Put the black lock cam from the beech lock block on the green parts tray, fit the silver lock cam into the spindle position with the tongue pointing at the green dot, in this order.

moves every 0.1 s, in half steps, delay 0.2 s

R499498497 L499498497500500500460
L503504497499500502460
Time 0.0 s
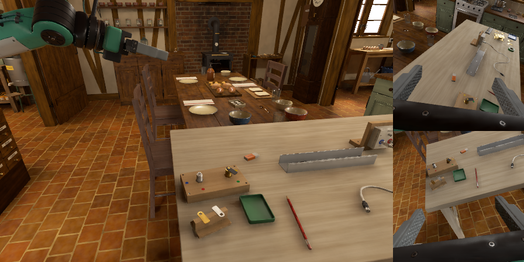C526 R555547257494548588600503505110e526586152 L478517393583533546549499413109e343522371

L510516496499498504464
L526536493497496507500
L543558489496494511500
L555574488495492513500e582502563
L559582487494492515500e595516570
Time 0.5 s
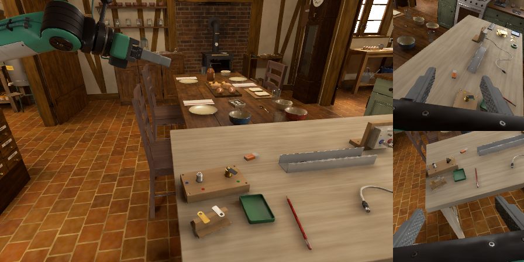C526 R555547257494548588600503505110e526586152 L484525392579539547551499414070e350520377

L562584486493492517500
L560582485493490517500
L560582485494490515500
L560582485494492515500
L560582485493492517500
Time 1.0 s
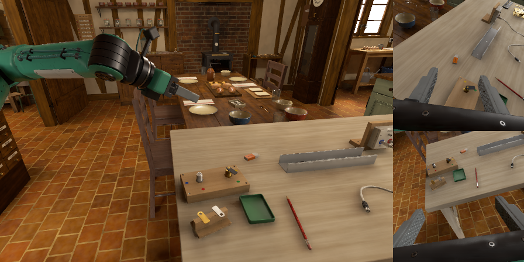C526 R555547257494548588600503505110e526586152 L501548389569553550558502419064e377528395

L560582485493490517500
L560582485493490517500
L560580485496492516500
R497498497 L557582486496492516500e599582495
L554582489493492517500e590572486
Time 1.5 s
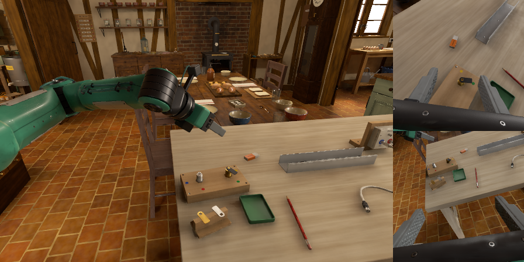C526 R555547257494548587600503505110e526586152 L520573386554567551564507424064e408555402

L547580495494492515500e573560484
L535584503492492514500
L520568508494494510500
L510546508497496507500
L502524505499498504500
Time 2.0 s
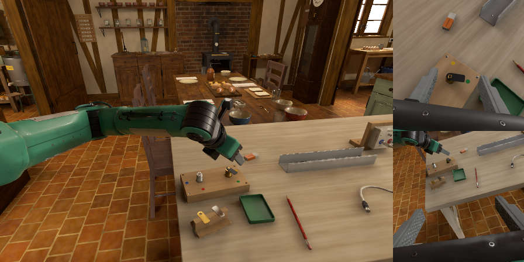C526 R555547257494548588600503505110e526586152 L530593387542576550568510427064e424569399

hold
hold
hold
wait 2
L497494497
hold
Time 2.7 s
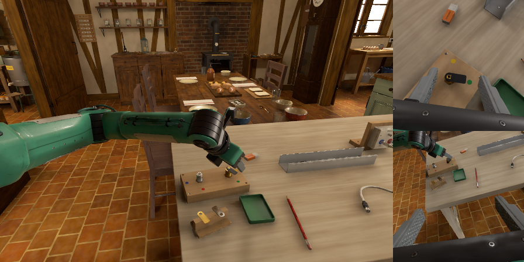C526 R555547257494548588600503505110e526586152 L530596388540577550568511428064e425570399

L497496497
hold
hold
L499502502500500500490
L500508504
L503516508
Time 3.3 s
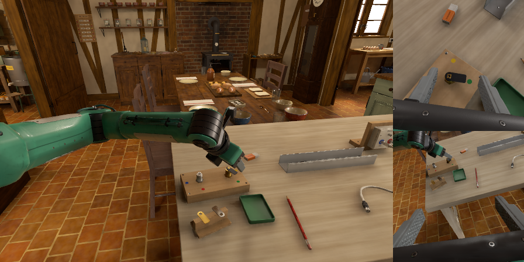C526 R555547257494548588600503505110e526586152 L530597388540577549568511428054e425570399

L504524510
L503524510
L500520506
L499514502
L498508499
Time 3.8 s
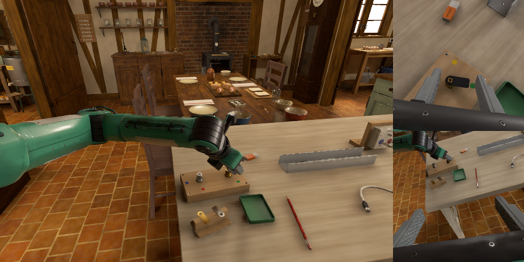C526 R555547257494548588600503505110e526586152 L531603391540577549568511428054e424571399

hold
L499498497
L499496497501500498460
L499496497501500498460
L498496499500500500460
hold
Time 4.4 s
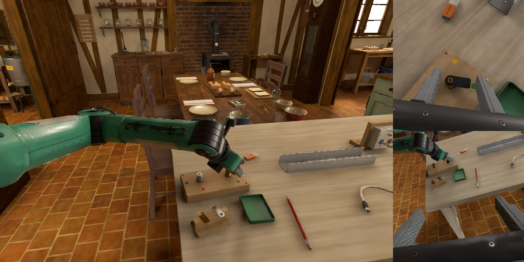C526 R555547257494548588600503505110e526586152 L531604391541577550569510428054e423571399

L499498497
L499498497500500500460
L498498499500500500490
L498498499500500500490
L498498499500500500490
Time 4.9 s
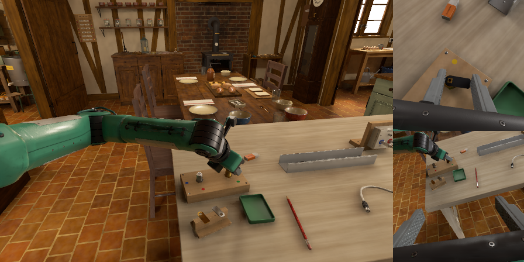C526 R555547257494548588600503505110e526586152 L531604391540577549568510428039e423571399

L498496499
L498494499
L498486499
L498478499
L498466499503500499500
L497470497
L499474497
L499480497
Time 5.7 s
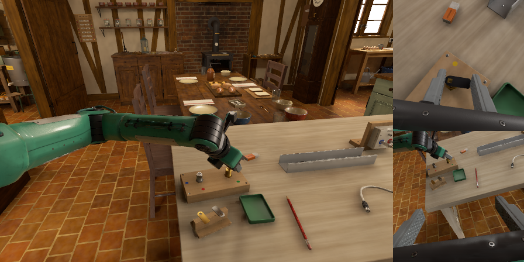C526 R555546257494548588600503505110e526586152 L531599391540577550569510428039e424570399

hold
L499496497
hold
hold
L504494484500504500500
L513490468498506499500
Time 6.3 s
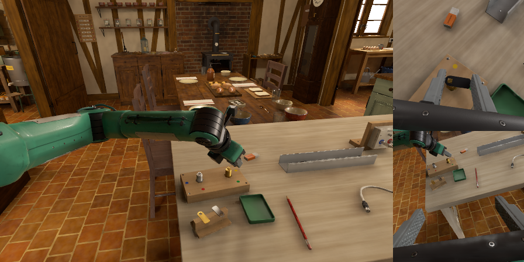C526 R555547257494548588600503505110e526586152 L531596391540577550568511428039e424569399

L527488444496510499500
L539490425494516500500
L543498414492518499500
L541512415490518498500
L532538431492520499500
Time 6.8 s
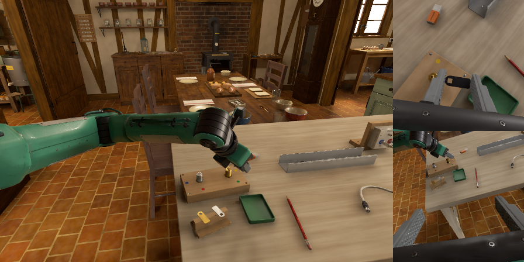C526 R555547257494548588600503505110e526586152 L539595376546579541560507420039e435574396

L521562453491520501500
L512574470491518501500
L505570483494514500500
L501550492
L500532496498504499500
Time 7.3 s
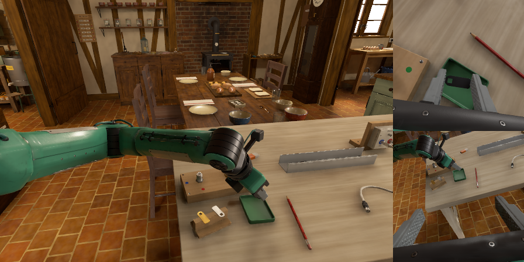C526 R555547257494548588600503505110e526586152 L545609365551581528547501412039e437581393

L498516495
L497508497
hold
hold
hold
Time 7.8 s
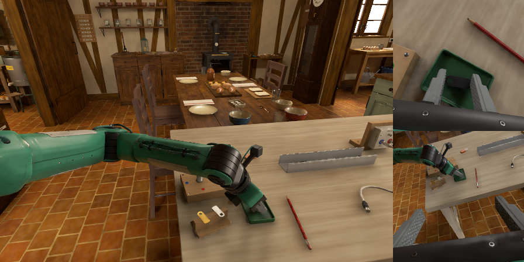C526 R555547257494548588600503505110e526586152 L546616364552582526545500411039e436582393

L498496499500500500510
L498496499500500500509
hold
hold
L498494499
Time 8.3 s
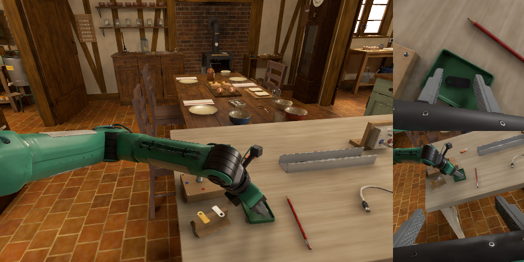C526 R555547257494548588600503505110e526586152 L546616364552582526545500411048e436582393

L498484499
L496464499499498502512
L493442495498496506500
L483428493496494511500
L470422488491492516500
L449434482490492520500
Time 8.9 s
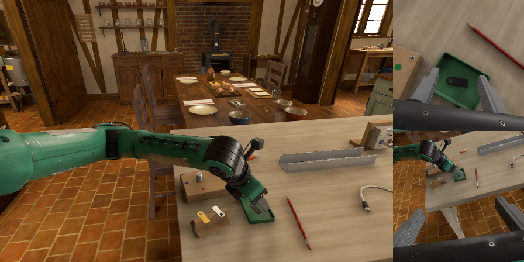C526 R555547257494548588600503505110e526586152 L545607364549583526547500412060e438579393

L425460472489490522500
L409488468487490523500
L406512466487490523500
L421524472491490518500
L445526480493492512500
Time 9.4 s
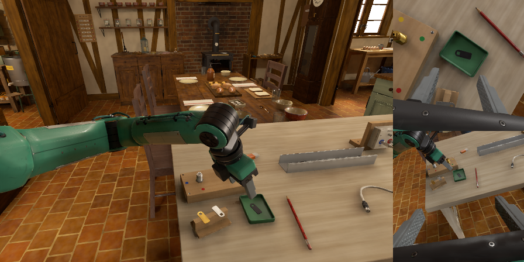C526 R555547257494548588600503505110e526586152 L525597356529594519554500416060e436574396

L468520487494496509500
hold
hold
hold
L499504497500500500491
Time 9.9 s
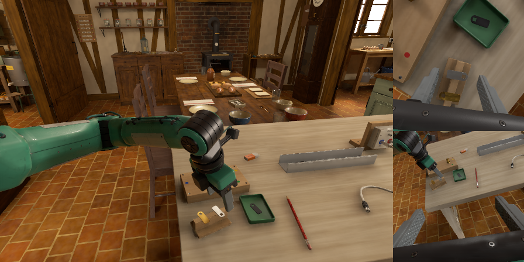C526 R555547257494548588600503505110e526586152 L518601353523596516557500418060e432574396

L499510497
L500522500500502500500
L502528501
L500530500
L499526497
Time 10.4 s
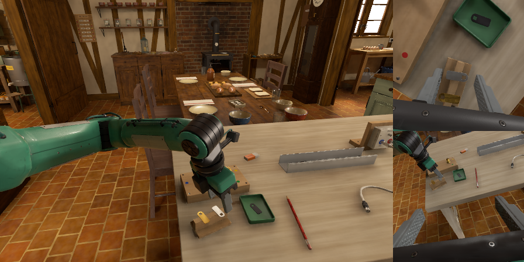C526 R555547257494548588600503505110e526586152 L518606354523596516557500418051e431576396

L499516497
L499508497
hold
hold
L498498499500502500460
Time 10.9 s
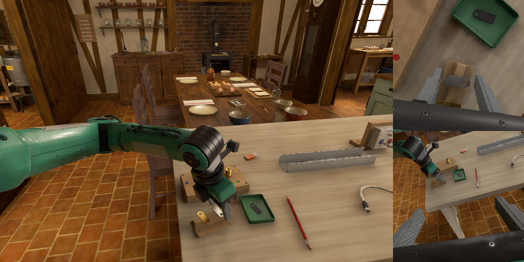C526 R555547257494548588600503505110e526586152 L518610353523596516557500418051e431577396

L498498499500502500460
L498498499500500500460
L498498499500500500490
L499496497500500500490
L499490497500500500490
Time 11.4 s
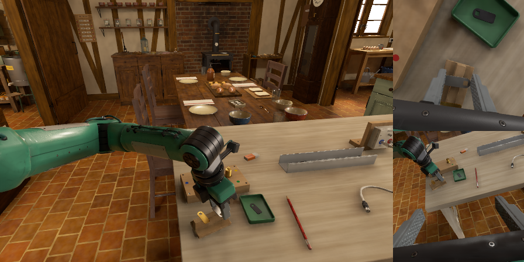C526 R555547257494548588600503505110e526586152 L518610354523596515556500417038e430577396

L498482499
L498474499
L498466499
L499468497
L499478497
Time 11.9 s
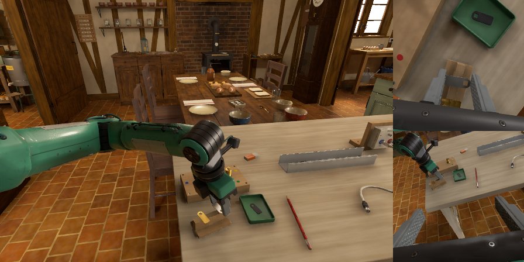C526 R555547257494548588600503505110e526586152 L518605354523596515556500417038e432575396

L499488497
hold
L498498499
hold
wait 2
L498496499500494500500
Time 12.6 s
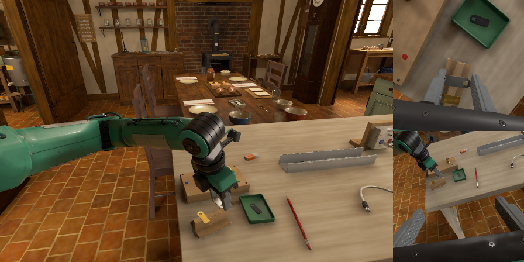C526 R555547257494548588600503505110e526586152 L518603354523596515556500417038e432575396

L499492502500488500500
L500488504500478500500
L501486509500470500500e519496497
L502484512503466499500e520486499
L502482512503464499500e518476503
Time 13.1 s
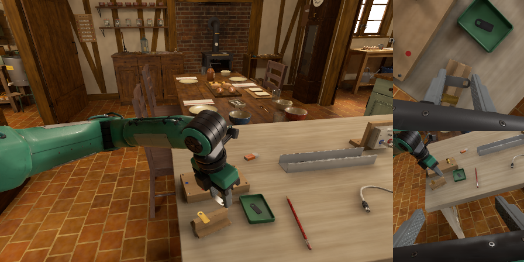C526 R555547257494548588600503505110e526586152 L519601355520596519570500429038e435574396

L501484509500462500500e520470504
L499484508500462500500e517466505
L500484511500464500500e518464503
L502484512500464500500e516470502
L501488513500462500500e517474500
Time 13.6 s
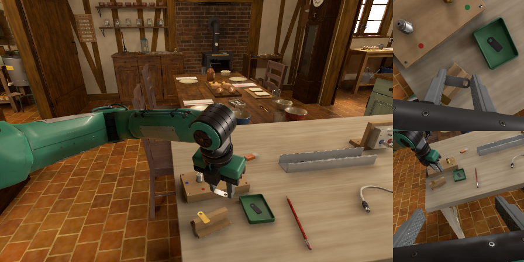C526 R555547257494548588600503505110e526586152 L519597358512596525590500457038e439566397

L501492513501462498500e513478501
L502494516501462498500e513478501
L504496517500464500500e510480502
L504498517500464500500e513480499
L502498516501462498500e514482497
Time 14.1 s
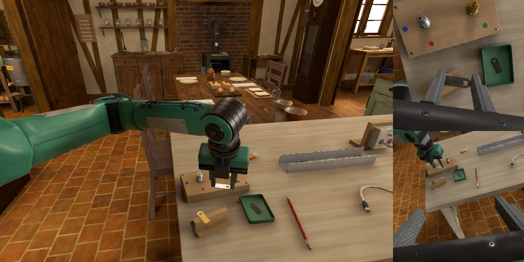C526 R555547257494548588600503505110e526586152 L520596363503596527600499491038e441559398

L502498516501462498500e512486498
L503496514501464498500e514482497
L503496514500464500500e514486497
L503498514500464500500e512486498
L502498516500462500500e509484499
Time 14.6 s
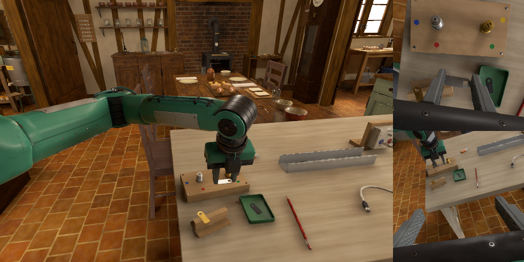C526 R555547257494548588600503505110e526586152 L521596368494596527597499526038e444555397

L503496514501462498500e512488496
L503496514501464498500e512484496
L503498514502464501500e512480498
L504498517503462499500
L505498515501462498500
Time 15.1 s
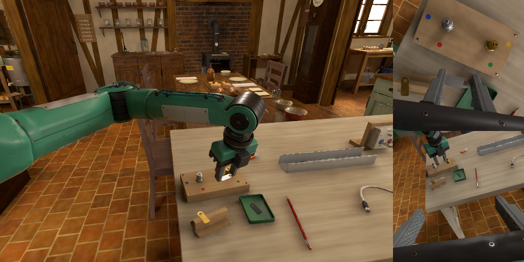C526 R555547257494548588600503505110e526586152 L522596372486596524584498554038e446550397

L503496514500462500500e510490496
L501496513500464500500e512480496
L504498512501464498500
L504500512501462498500
L506496513500462500500
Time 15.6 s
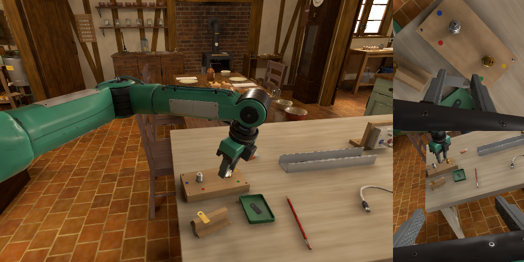C526 R555547257494548588600503505110e526586152 L524596376479596518557498582038e448548397

L503498514502464501500
L503498514503464499500e508496497
L504498512501464498500e510482497
L506496513500462500500e510486496
L506496513500462500500e510500496
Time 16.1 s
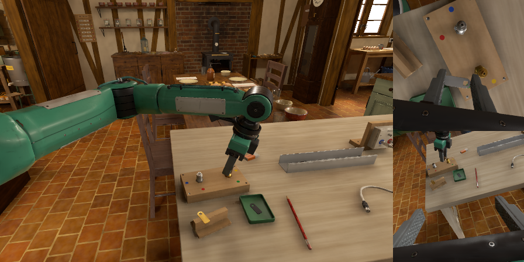C526 R555547257494548588600503505110e526586152 L525596380474596510525497597038e449546396

L506498513501464498500e508504497
L504498512503464499500e508504497
L504498512502462501500e508498497
L504502512500462500500e508500497
L506504511501464498500
